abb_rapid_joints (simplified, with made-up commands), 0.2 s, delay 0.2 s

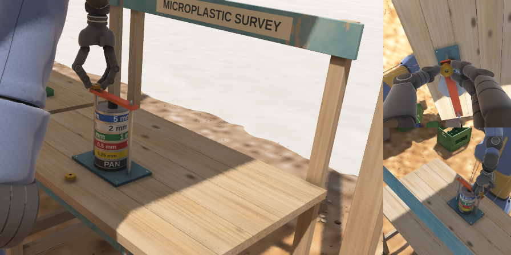R joints 155 -13 -138 93 -15 59 -129, 672 235 259, 0 0 -100, 93 -37 0, 22, tips 0 -26 176, 15 17 178, -15 19 178. Torso joints 467. Base. Camera -196 -837 652, 74 58 -36, 64 -76 9
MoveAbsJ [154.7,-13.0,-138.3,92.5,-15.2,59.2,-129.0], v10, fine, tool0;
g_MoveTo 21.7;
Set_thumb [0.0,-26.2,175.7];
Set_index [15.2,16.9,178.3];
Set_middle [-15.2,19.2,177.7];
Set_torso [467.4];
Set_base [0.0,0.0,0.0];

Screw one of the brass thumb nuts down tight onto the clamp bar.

MoveAbsJ [151.8,-10.5,-133.2,92.0,-26.4,58.2,-122.6], v150, fine, tool0;
g_MoveTo 4.8;
Set_thumb [0.0,-9.4,169.6];
Set_index [15.2,2.5,171.9];
Set_middle [-15.2,5.7,172.5];
Set_base [-0.1,0.0,0.0];
